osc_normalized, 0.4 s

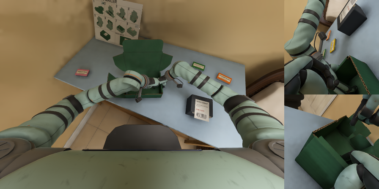R 448 -112 766, 0 -4 -100, -1 100 -4, 46, tips 13 10 105, 17 67 105, 3 71 105. L 408 -61 858, 32 -3 -95, -27 95 -13, 11, tips 13 -5 104, 16 -29 79, 4 -28 75. Base. Head 0 57. Camera 126 -1 1339, 42 0 -91, 0 -100 0

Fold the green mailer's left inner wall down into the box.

[0.003, 0.002, 0.001, -0.009, 0.008, -0.001, -0.18, 0.000, 0.000, 0.000, 0.000, 0.000, 0.000, 0.000, 0.000, 0.000, 0.034, 0.558, 0.140, -0.125, 0.088, 0.186, 0.78, 0.000, 0.000, 0.000, -0.001, 0.006, -0.002, 0.000, 0.000, 0.000, 0.000, 0.000, 0.000, 0.000, 0.000]
